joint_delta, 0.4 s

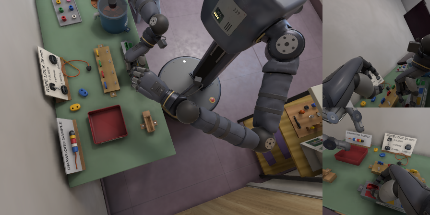R joints 59 36 -74 126 -157 84 -69, 498 -34 44, 19 47 -86, 95 -32 3, 3, tips 14 35 124, 16 61 126, 7 45 62, -10 43 56, -22 42 51. L joints 54 46 -52 108 112 -30 -29, 526 21 181, 11 -73 -67, -39 59 -71, 14, tips 15 -26 124, 16 -66 125, 7 -44 73, -10 -40 65, -21 -39 58. Torso joints 636. Base. Camera 708 272 812, -28 -16 -95, -82 55 15

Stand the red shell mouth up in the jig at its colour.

R539490520487554522475519t500484500i500515500m500498503r500500503l500500502 L471520529506529484466502t499501501i499497501m499500502r500500501l500501500 B500500500
